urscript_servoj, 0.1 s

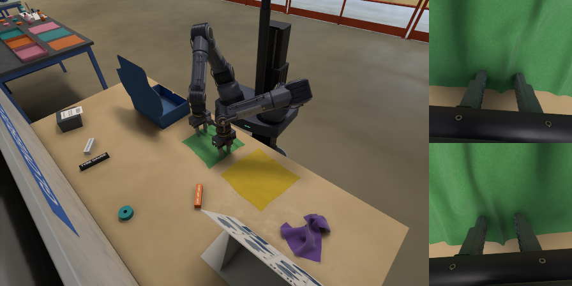R joints -33 37 -13 102 -14 51 -47, 436 -61 813, 0 0 -100, 98 -19 0, 37. L joints 18 45 48 97 -55 71 -50, 477 128 813, 0 1 -100, -98 18 0, 37. Torso joints 390. Base. Camera 1095 649 1675, -52 -49 -70, -64 77 -6
servoj([-0.5839, 0.6432, -0.2267, 1.7739, -0.2446, 0.8877, -0.8152]) # right
rq_move(170) # right
servoj([0.3226, 0.7929, 0.8367, 1.6864, -0.9602, 1.2474, -0.8650]) # left
rq_move(169) # left
set_torso([0.390])
set_base([0.000, 0.000, 0.0000])

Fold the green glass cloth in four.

servoj([-0.5800, 0.6487, -0.2246, 1.7761, -0.2465, 0.8806, -0.8226]) # right
rq_move(179) # right
servoj([0.3271, 0.8001, 0.8349, 1.6837, -0.9575, 1.2473, -0.8709]) # left
rq_move(179) # left
set_base([0.000, 0.000, 0.0001])
